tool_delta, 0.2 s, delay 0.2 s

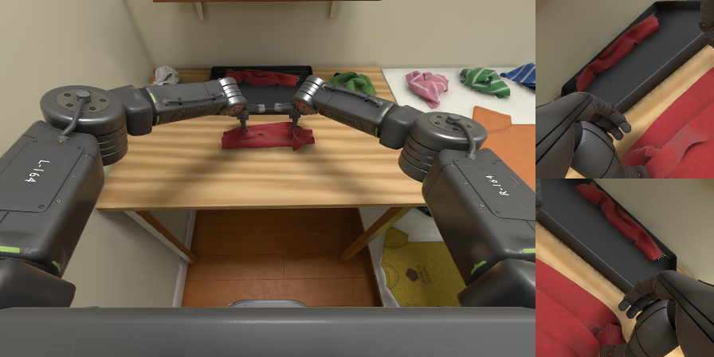R 83 533 564, -5 100 0, -2 0 100, 40, tips 12 13 104, 18 66 105, 3 65 105, -10 66 102, -23 68 92. L -75 532 557, 6 100 0, 1 0 -100, 40, tips 13 -13 104, 18 -65 105, 3 -65 105, -11 -66 102, -23 -68 92. Base. Head 0 57. Camera 1436, 0 84 54, 100 0 0

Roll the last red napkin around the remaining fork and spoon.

R496525510499500501493t501502500i500498500m500498500r499499500l500497500 L499480510500500499492t500498500i499502500m500502500r500501500l500502500
